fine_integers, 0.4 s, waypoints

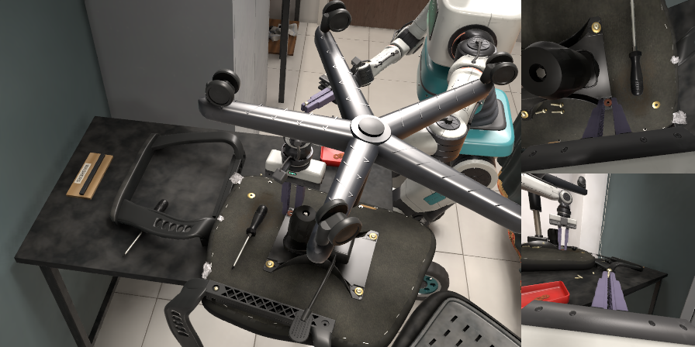R 453 168 827, 59 81 0, 81 -59 0, 4. L 427 590 841, 0 0 -100, 99 -13 0, 18. Base. Camera 338 1448 1845, 13 -69 -72, -98 -21 2
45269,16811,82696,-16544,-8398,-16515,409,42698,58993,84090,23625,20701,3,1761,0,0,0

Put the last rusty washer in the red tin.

45297,16827,82671,-16550,-8401,-16511,0,42702,59069,85048,23628,20709,23,1268,-2,2,2
